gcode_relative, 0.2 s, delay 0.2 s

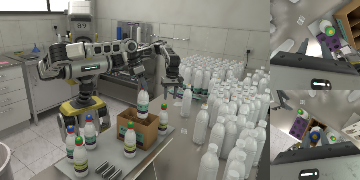R 461 107 336, 18 32 -93, 87 -50 0, 30. L 444 319 219, 0 0 -100, -50 -87 0, 44. Base. Camera 1136 -494 687, -72 58 -38, 62 79 3

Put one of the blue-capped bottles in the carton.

T1 G91 G1 X3.2 Y14.0 Z-0.7 A0.0 B0.0 C0.0 S20.3
